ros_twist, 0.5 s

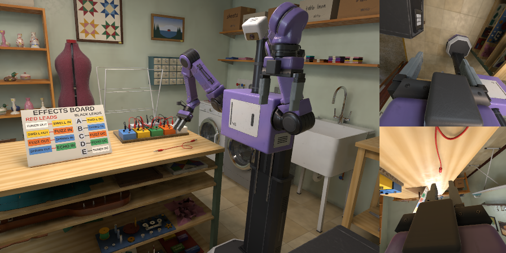R 219 -485 988, 66 18 -73, -26 97 0, 30. L 383 395 1303, 0 0 -100, 0 -100 0, 94. Base. Camera 947 855 1413, -50 -82 -26, -86 51 3

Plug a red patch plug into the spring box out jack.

right_twist: {linear: {x: 0.072, y: 0.018, z: -0.081}, angular: {x: 0.02, y: -0.12, z: -0.28}}
right_gripper: {position: 0.030}
left_twist: {linear: {x: 0.000, y: 0.000, z: 0.000}, angular: {x: 0.00, y: 0.00, z: 0.00}}
left_gripper: {position: 0.094}
cmd_vel: {linear: {x: 0.000, y: 0.000}, angular: {z: 0.000}}
